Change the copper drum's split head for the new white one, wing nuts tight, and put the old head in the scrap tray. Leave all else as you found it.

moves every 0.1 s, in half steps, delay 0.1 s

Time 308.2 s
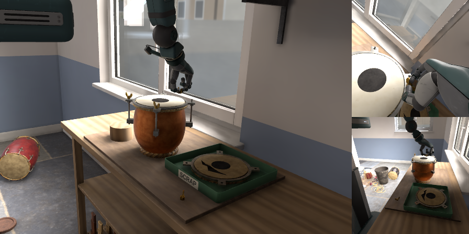C517 R504559516492599507572501570002t518534606i518558608m507544563e471425462

R462502610500482500500
R456504608500482500500
R452502607502482501500
R447502603502484501500
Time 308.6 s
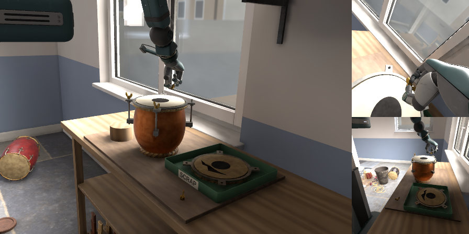C517 R497560538492599506562501579002t518534606i518558608m507544563e464432470

R448502595502484501500
R465502558
R487500521
R498498501
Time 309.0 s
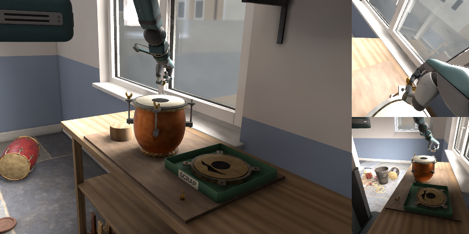C517 R488561555491599505555500584002t518534606i518558608m507544563e458439476

hold
hold
hold
R502514501
